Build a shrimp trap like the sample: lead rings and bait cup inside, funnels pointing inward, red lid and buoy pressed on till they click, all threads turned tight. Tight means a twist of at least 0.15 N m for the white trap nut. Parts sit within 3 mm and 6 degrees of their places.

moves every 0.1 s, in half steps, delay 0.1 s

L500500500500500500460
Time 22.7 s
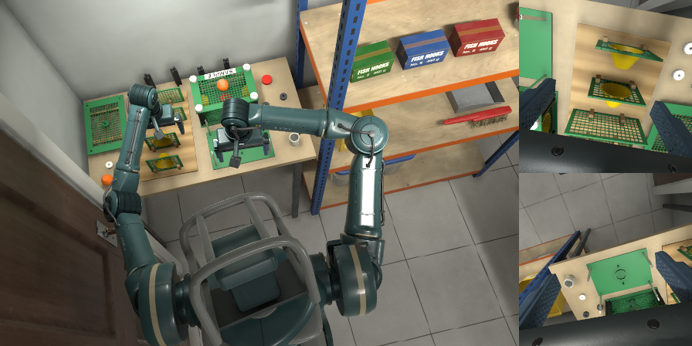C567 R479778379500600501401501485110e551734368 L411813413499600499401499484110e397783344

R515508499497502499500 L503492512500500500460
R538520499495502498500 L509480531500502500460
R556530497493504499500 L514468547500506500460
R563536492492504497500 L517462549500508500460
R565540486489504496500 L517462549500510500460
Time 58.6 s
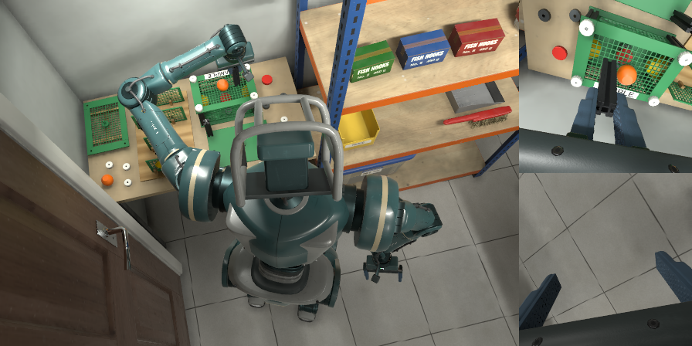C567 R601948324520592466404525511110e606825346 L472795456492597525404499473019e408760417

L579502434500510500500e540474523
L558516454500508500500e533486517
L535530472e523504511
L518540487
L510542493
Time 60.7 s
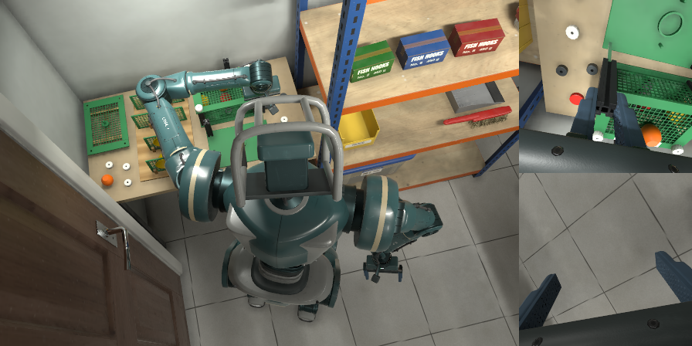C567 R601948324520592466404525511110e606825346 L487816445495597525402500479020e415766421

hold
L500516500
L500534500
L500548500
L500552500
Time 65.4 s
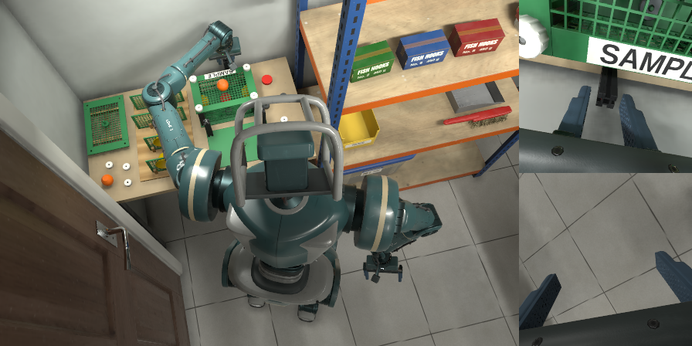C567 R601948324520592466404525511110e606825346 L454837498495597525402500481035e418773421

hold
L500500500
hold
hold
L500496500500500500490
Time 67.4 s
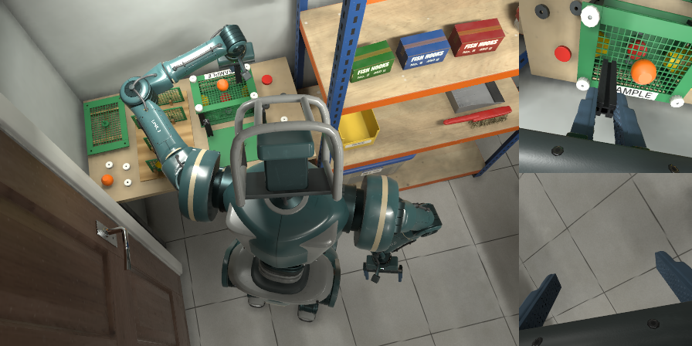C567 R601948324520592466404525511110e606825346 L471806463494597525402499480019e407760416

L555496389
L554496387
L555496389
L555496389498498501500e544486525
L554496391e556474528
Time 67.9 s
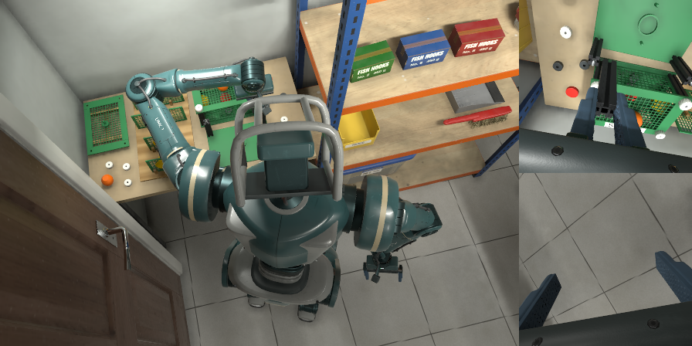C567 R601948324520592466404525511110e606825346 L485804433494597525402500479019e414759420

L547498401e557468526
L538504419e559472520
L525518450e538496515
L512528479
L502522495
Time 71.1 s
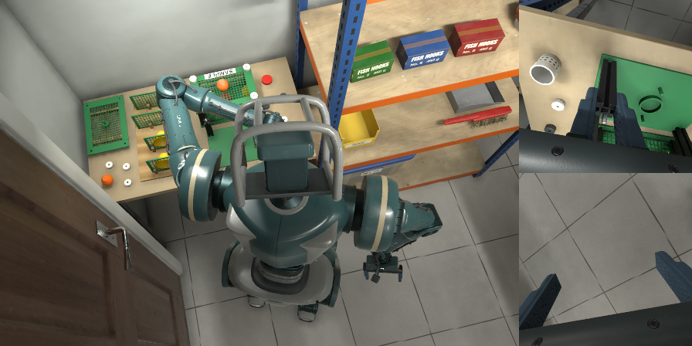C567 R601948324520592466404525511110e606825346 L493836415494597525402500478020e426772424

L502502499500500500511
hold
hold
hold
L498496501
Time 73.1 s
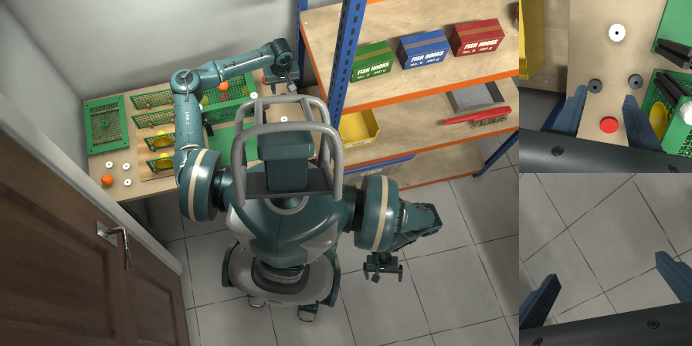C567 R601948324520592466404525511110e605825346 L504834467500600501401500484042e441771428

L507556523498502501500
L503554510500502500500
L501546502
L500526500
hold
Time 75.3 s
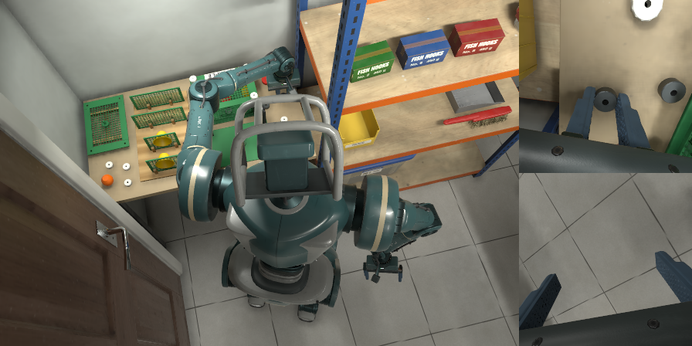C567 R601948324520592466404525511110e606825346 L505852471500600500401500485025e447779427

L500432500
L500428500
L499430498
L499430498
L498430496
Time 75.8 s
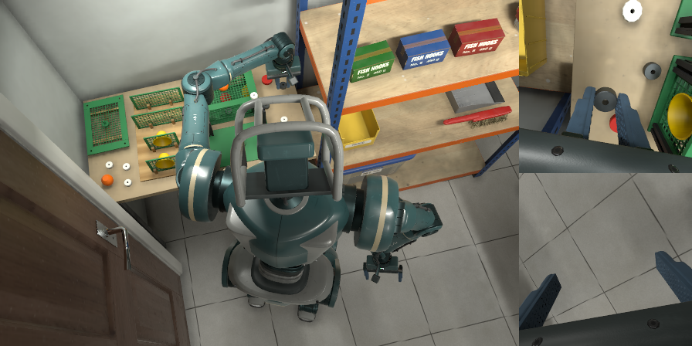C567 R601948324520592466404525511110e606825346 L505834471500600500401500485025e444770428

L488434488e475462499
L472444476
L448464452
L426486431
L415502421
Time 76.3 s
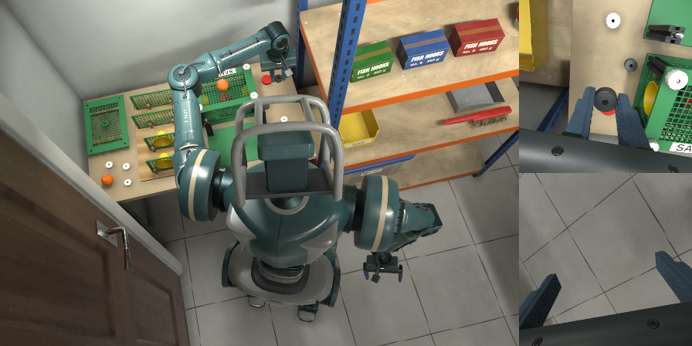C567 R601948324520592466404525511110e606825346 L497820464500600500401500485025e428764426

L411510419
L411512419e398500450
L415514421e409498446
L425522428
L435530440
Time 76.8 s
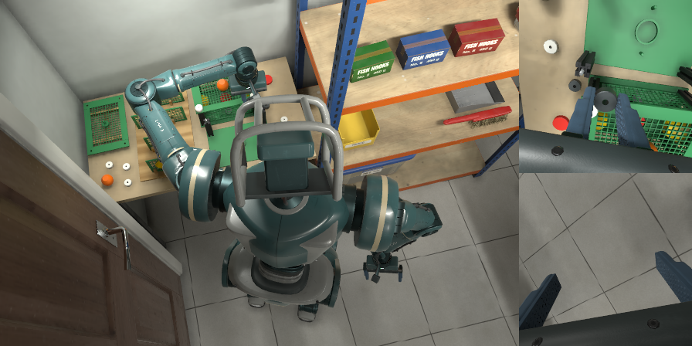C567 R601948324520592466404525511110e606825346 L474822442500600500401500485025e402765413

L456536459
L475538477
L488540488
L493542495
L496544497
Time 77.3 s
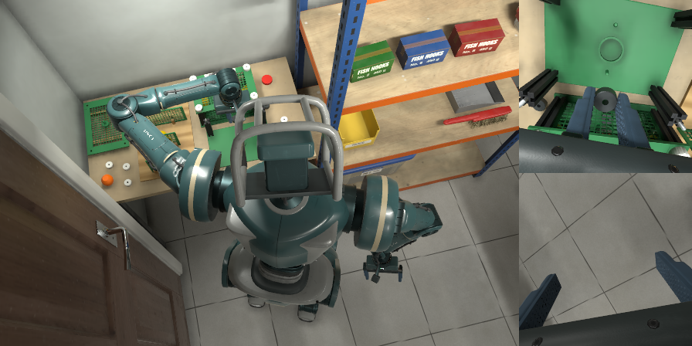C567 R601948324520592466404525511110e606825346 L465832434500600499401500485025e396769407

L500544500
L501542502
L501542502
L500540500
L500536500e506508504
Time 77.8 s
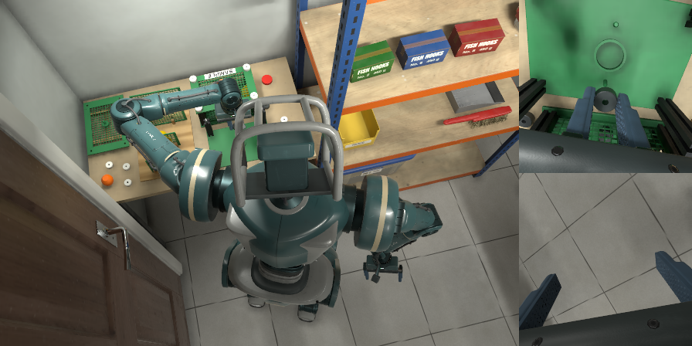C567 R601948324520592466404525511110e606825346 L465844434500600499401500485025e397774407

L500522500
hold
hold
hold
L500504500501500502506
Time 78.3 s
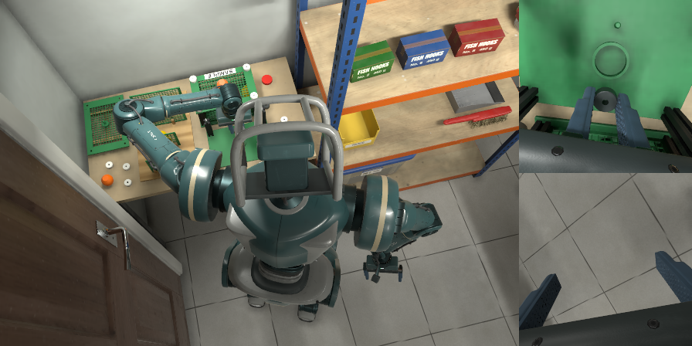C567 R601948324520592466404525511110e606825346 L465848434500600499401500485025e397774407

L500510500
L500514500
L500512500
L500508500
hold
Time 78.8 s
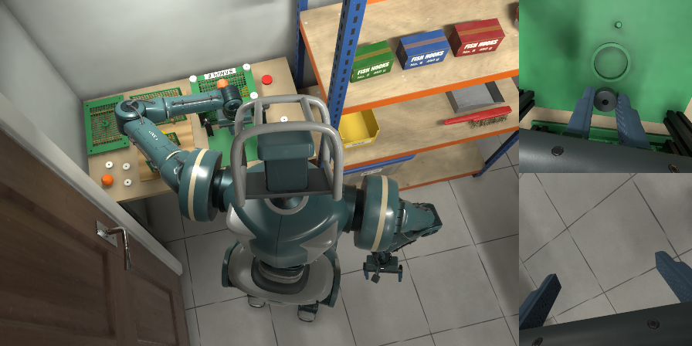C567 R601948324520592466404525511110e606825346 L465850434499600500401499485025e398775407

hold
hold
L500504500
L500510500
L500512500
L500512500
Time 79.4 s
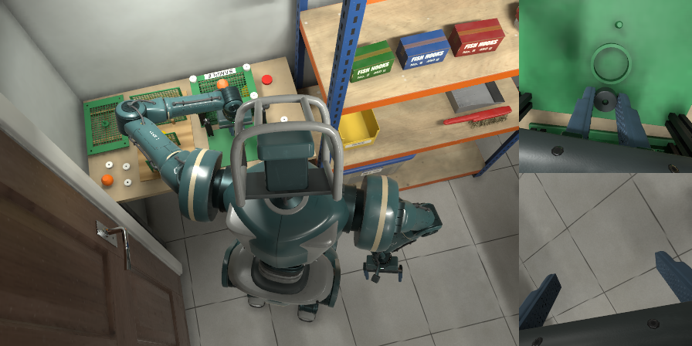C567 R601948324520592466404525511110e606825346 L465852434499600500401499485025e398776408

hold
hold
hold
L500500500500500500510
L500500500500500500509
hold
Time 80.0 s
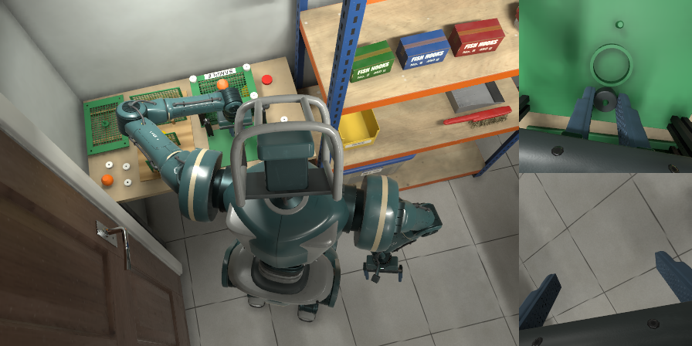C567 R601948324520592466404525511110e606825346 L465853434499600500401499485034e398776408

hold
L500490500
L500470500
L500450500
L500438500
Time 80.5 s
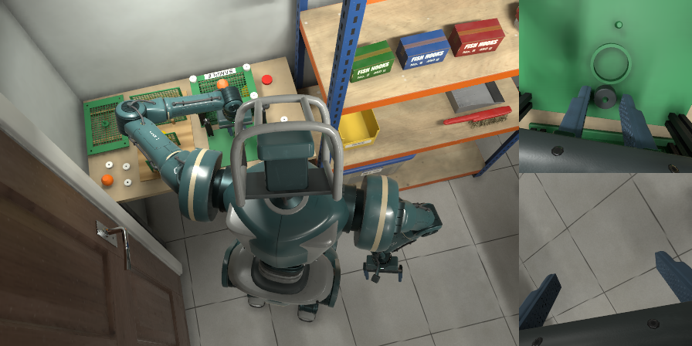C567 R601948324520592466404525511110e606825346 L465849434499600500401499485034e397774407

L502432499
L500432500
L504434505498508501500e504468507
L513436514497520504500
L524448526496536506507
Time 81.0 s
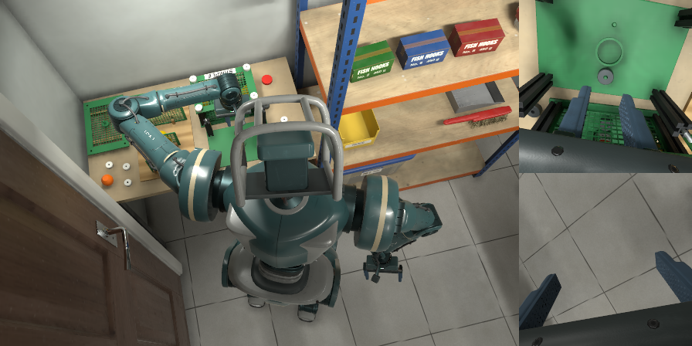C567 R601948324520592466404525511110e606825346 L465831435499600499401499489034e397767408

L536468542494554510500
L545482551490568512500
L549490554487572511500
L546492553487572509500
L546492553487572509500
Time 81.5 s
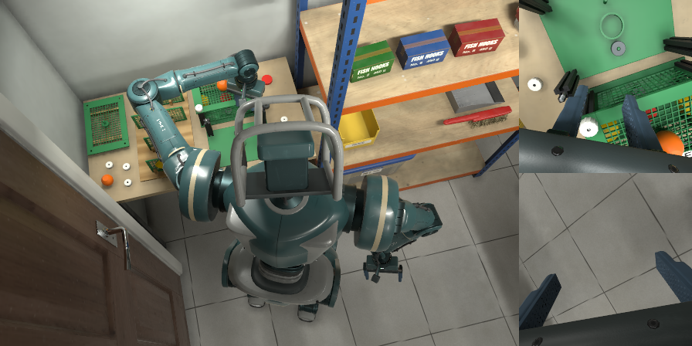C567 R601948324520592466404525511110e606825346 L476824447488599494410492544041e416765421

L547494555486572507500e586486536
L546498553483570506500
L540512545485560505500
L529534532488544503500
L517550521492526502500
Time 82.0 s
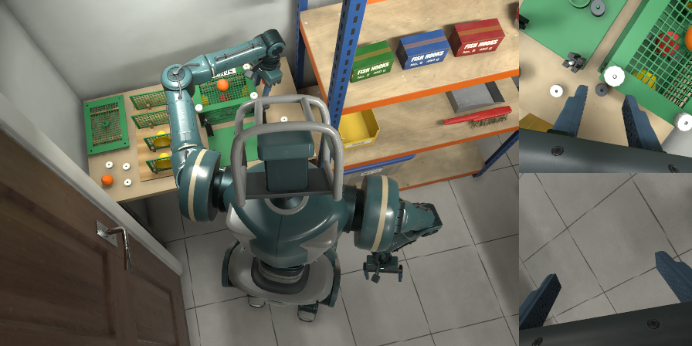C567 R601948324520592466404525511110e606825346 L488825460477597489452498588041e437765428

L505558511498512501500
L502560504500504500500
L500560500
L500556500
L500550500
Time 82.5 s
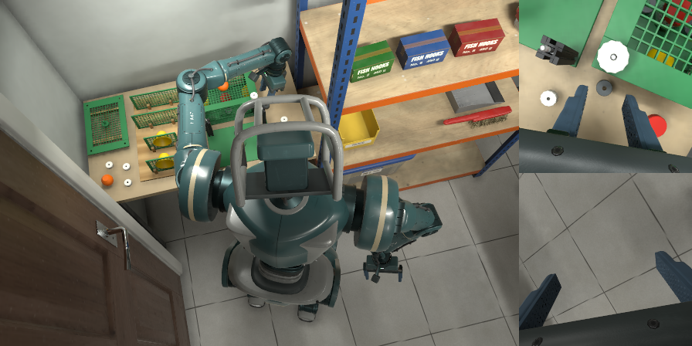C567 R601948324520592466404525511110e606825346 L489840462476596489460501592041e441773428

L500534500
L500516500
hold
hold
L500516500
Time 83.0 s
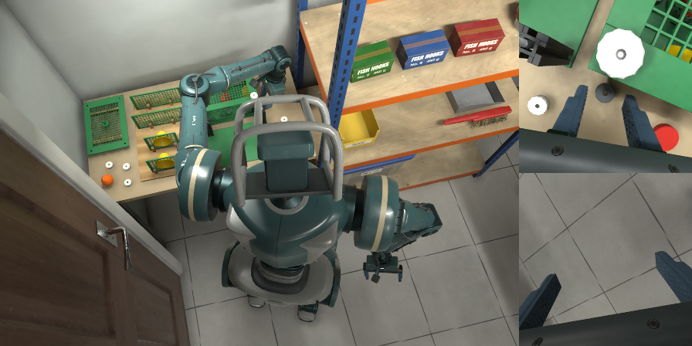C567 R601948324520592466404525511110e606825346 L489847462476596489460500592041e442775428

L498534501e509510500
L498540501
L499530503
L500518500
L500506500503500501480
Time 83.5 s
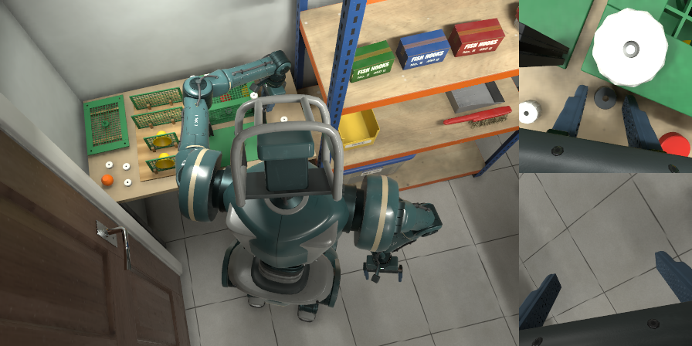C567 R601948324520592466404525511110e606825346 L489854462476596489460500592041e444778427

hold
L500498500500500500500
hold
L500500500
hold
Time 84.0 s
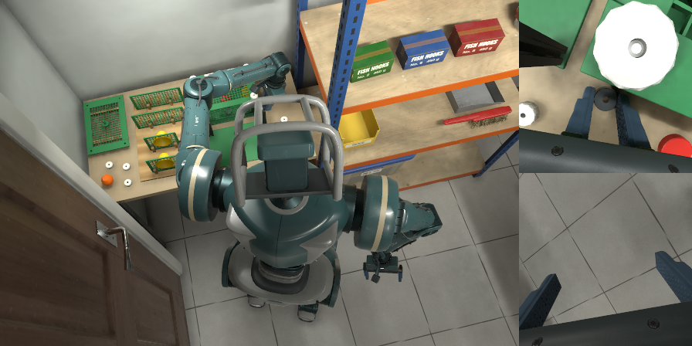C567 R601948324520592466404525511110e606825346 L489854462476596490460500592025e444778427

L500496500500500500490
L500478500500500500490
L500454500500500500490
L500436500
L500428500
L500426500
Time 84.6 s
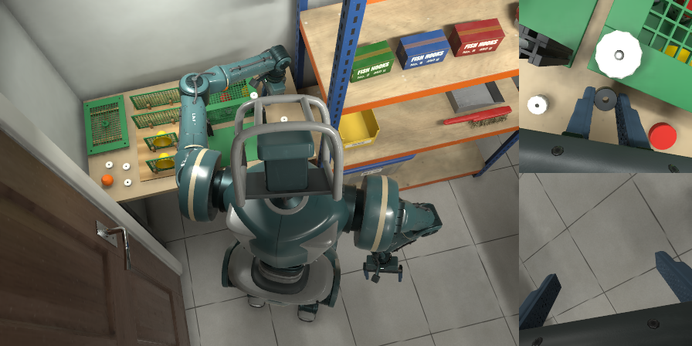C567 R601948324520592466404525511110e606825346 L489842462476597490460500592025e441773428

L499426498e490462503
L499426498e489458501
L497428495500498500500e487462500
L492436479502486499500e474470497
L483448461503468496500e457480494
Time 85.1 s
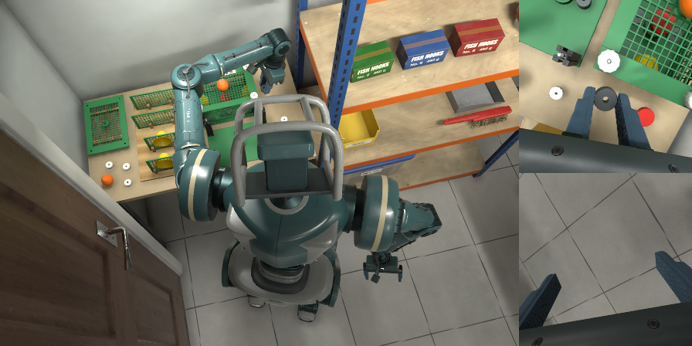C567 R601948324520592466404525511110e606825346 L488823460477597490456499590025e437763428

L471476436503448496500e432494484
L463504416502432495500e417508476
L459520407502426495500
L458522405501424497500
L460522404497422499500
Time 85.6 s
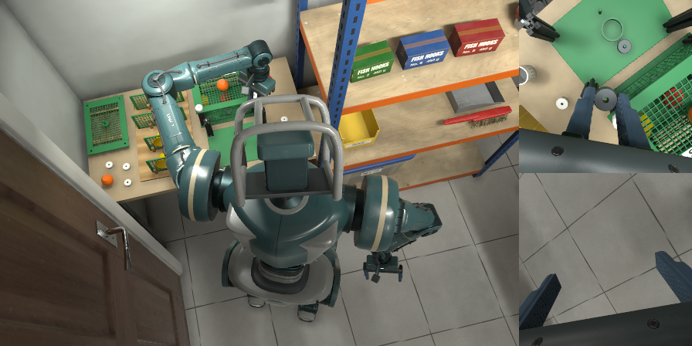C567 R601948324520592466404525511110e606825346 L479822439489598483413499549025e415765421

L460522404495422498500
L463526411493428499500
L467530423492438502500
L478536446494456501500e461506466
L487540469496474500500e479506479
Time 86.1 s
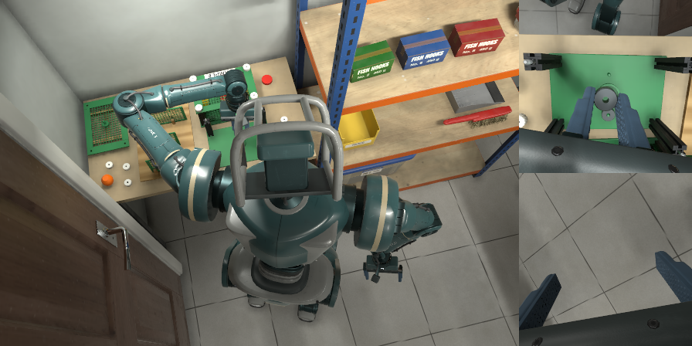C567 R601948324520592466404525511110e606825346 L470830417502597475400500492025e398768408

L494542487498488501500e491512491
L496546493498494501500e498518496
L499546498
L500544500
L500542500
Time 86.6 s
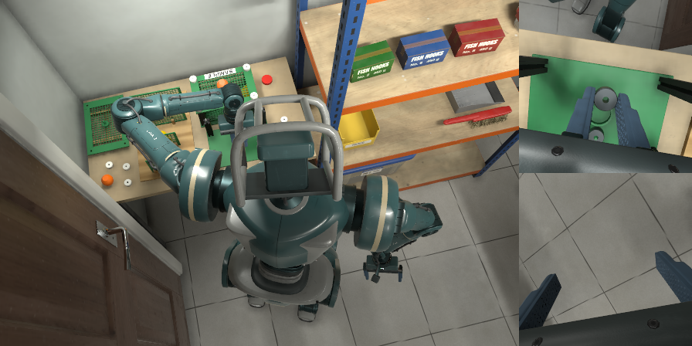C567 R601948324520592466404525511110e606825346 L469842415503596474401499485025e397773407

L500538500
L501522502
hold
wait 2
L500506500500498500506
L500512500
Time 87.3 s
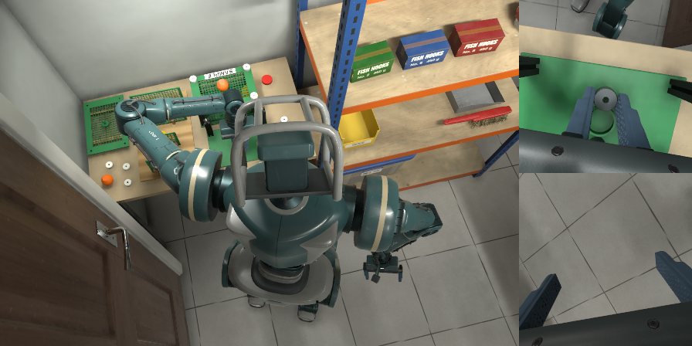C567 R601948324520592466404525511110e606825346 L469847415503597474401499485025e398775408

L499514498
L499512498
L500508500
hold
hold
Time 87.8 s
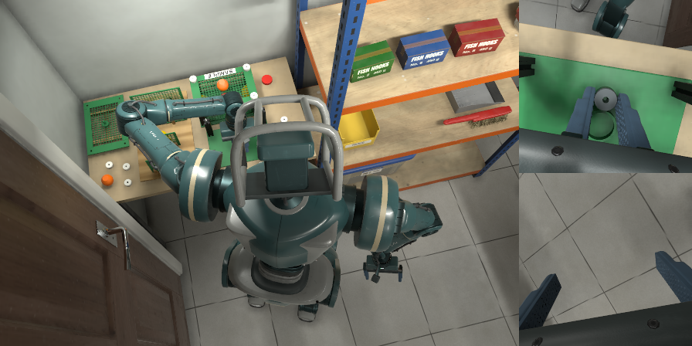C567 R601948324520592466404525511110e606825346 L469850415503597474401499485025e398776408

hold
L500504500
L500510500
L500512500
L500510500
L500506500
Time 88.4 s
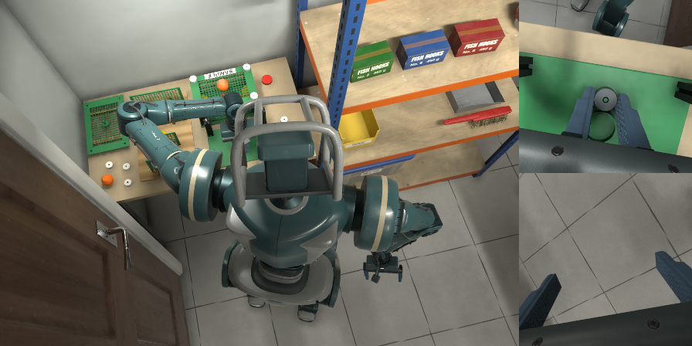C567 R601948324520592466404525511110e606825346 L469852415503597474401499485025e399777408

hold
hold
L500500500500500500510
L500500500500500500509
hold
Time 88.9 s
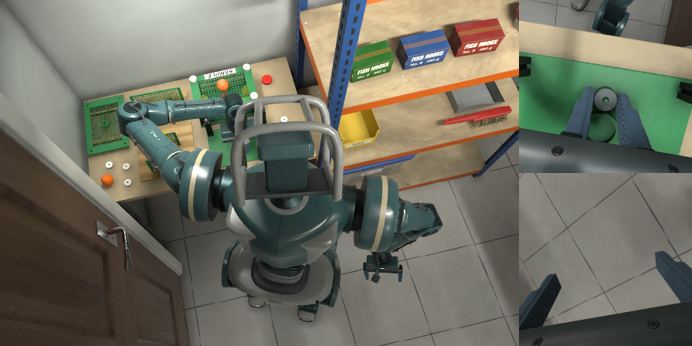C567 R601948324520592466404525511110e606825346 L469852415503597474401499485035e399777408

hold
L500498500
L500478500
L500456500
L500440500
L500432500
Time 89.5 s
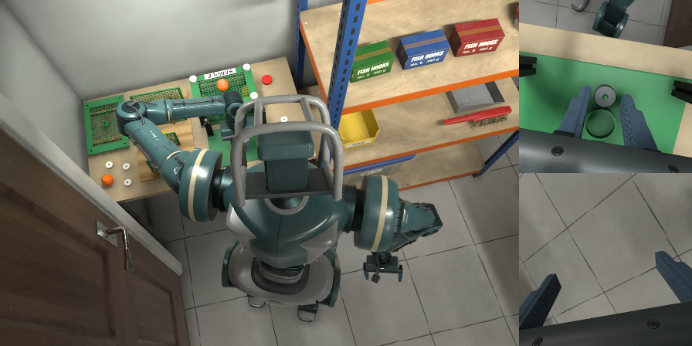C567 R601948324520592466404525511110e606825346 L469846415503597474401499485034e397774407

L502428499500502500500
L506430499500504500500
L521436503504512498500e512470516
L542442508507522496515
L573460518513536494500
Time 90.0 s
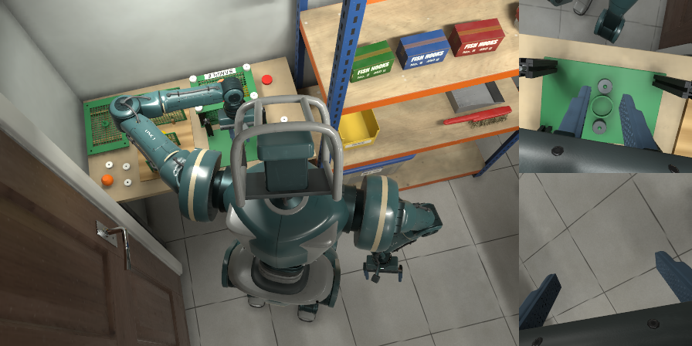C567 R601948324520592466404525511110e606825346 L472828416503597477400501491034e400767410

L601480524516548492500
L615488526519556493500
L617492525520558495500
L611496526521556497500e611490544
L599506525517550498500e604490531
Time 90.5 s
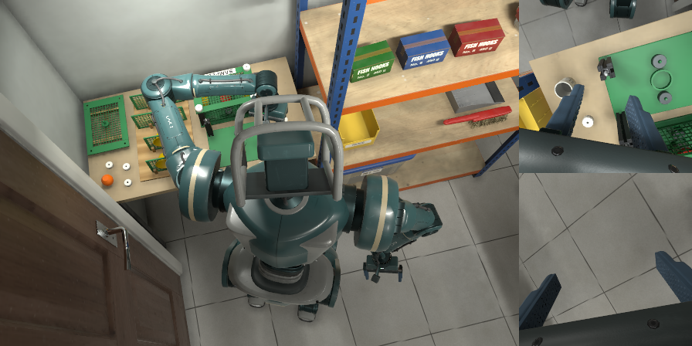C567 R601948324520592466404525511110e606825346 L500823422501600491408504538049e428766426

L569526518513536500500
L541546511508520498500
L519558506504508498500
L506562504502504499500
L500556500
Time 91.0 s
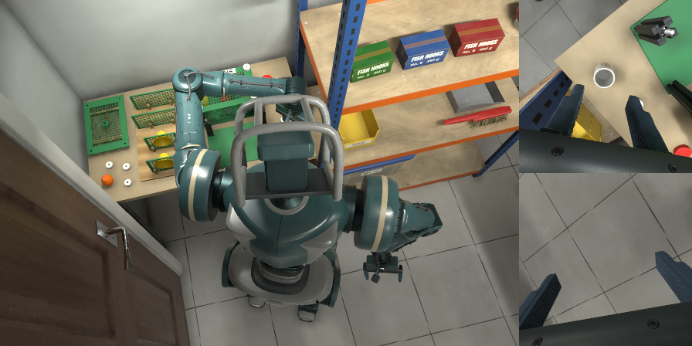C567 R601948324520592466404525511110e606825346 L514833426500600500419500559049e439771428

L500546500
L500528500
hold
hold
hold
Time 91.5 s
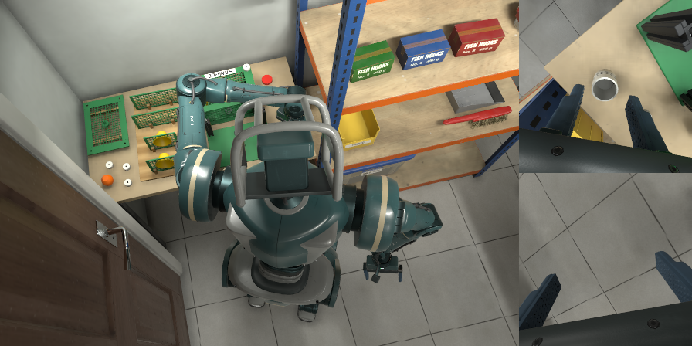C567 R601948324520592466404525511110e606825346 L514841426500600500420500559049e439774427

L500514500
L502530499
L502534499
L500532500
L501528502
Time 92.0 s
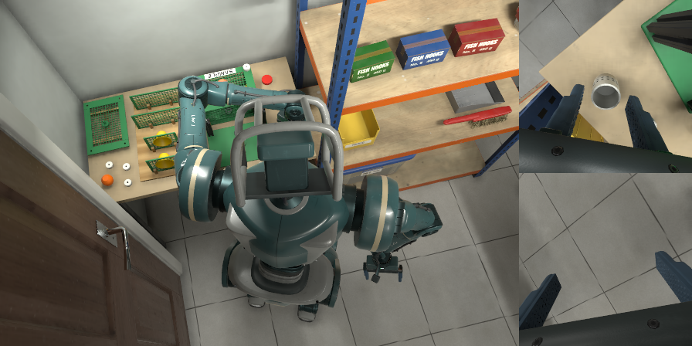C567 R601948324520592466404525511110e606825346 L514848426500600500420500559049e440778427

L500524500500500500482
L500516500
hold
hold
L500496500
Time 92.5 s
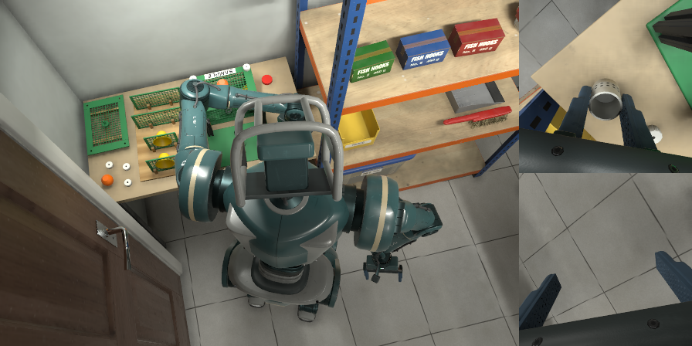C567 R601948324520592466404525511110e606825346 L514851426500600500420500559033e441780426

L500478500e497482504
L500458500e498472505
L499444498e494468505
L499436498
L500432500
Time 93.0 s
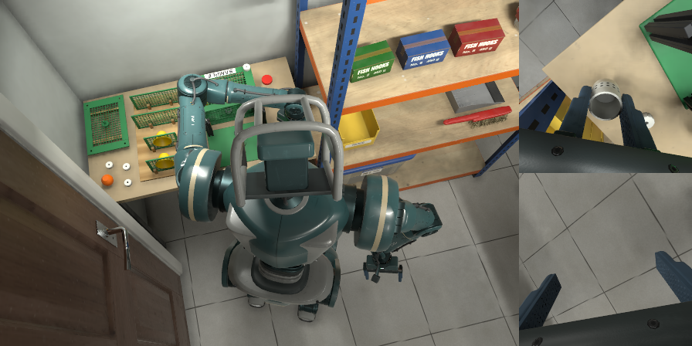C567 R601948324520592466404525511110e606825346 L514840426500600500420500559033e440773428

L500432500
L500432500
L497434499
L486438498500502500500
L469446500500504500500
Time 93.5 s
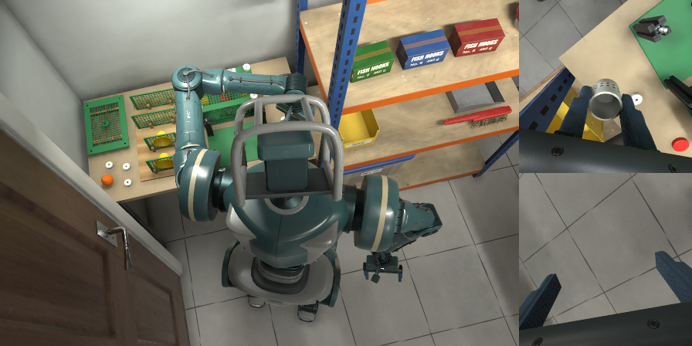C567 R601948324520592466404525511110e606825346 L513822426500600500420500560033e438765428

L437476499500510500500e438480488
L411506499500514500500
L396528497500516500500
L392536497498518501500
L392540497498518501500
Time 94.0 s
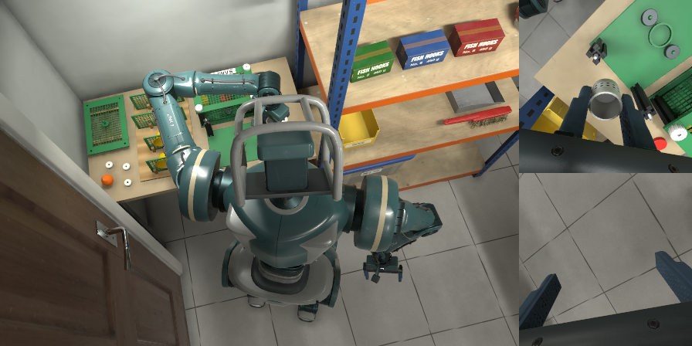C567 R601948324520592466404525511110e606825346 L489823425500600500428500570033e415765421

L397540499500516500500
L412544498501514502500
L435544499501510502500
L458544501500506500500
L476542501500504500500e486508485
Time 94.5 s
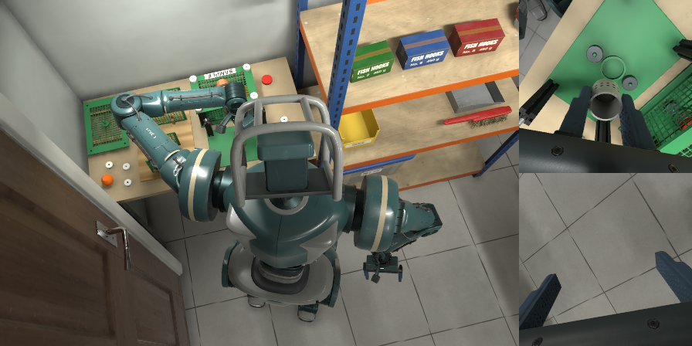C567 R601948324520592466404525511110e606825346 L469834425500600500436500577033e396769407

L487540502e496504495
L494540501e502512499
L496538500
L500534500
L500520500
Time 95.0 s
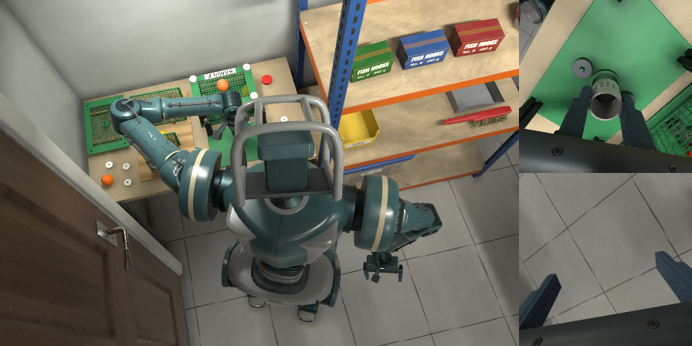C567 R601948324520592466404525511110e606825346 L467845425500600500437500578033e396772406

hold
hold
hold
L500506500
L502510499498502501500
L502512499
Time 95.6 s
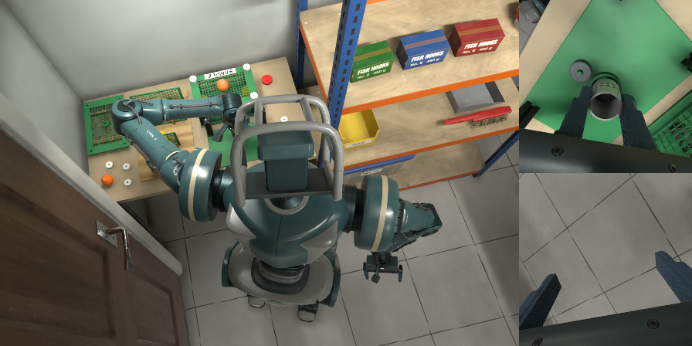C567 R601948324520592466404525511110e606825346 L467847425500600500438500578033e397773407

L501512502
L500512500
L500510500
hold
L500502500
